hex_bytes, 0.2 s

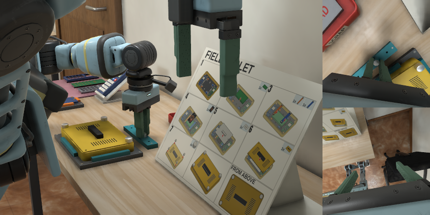R 52 182 696, -1 100 -1, 42 -1 -91, 110. L -67 497 1341, 0 100 0, -52 0 -85, 16. Base. Camera 1283, -1 31 95, 100 3 0

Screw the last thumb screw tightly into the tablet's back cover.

8008008008008008000008038027BF800800800E9A800800800
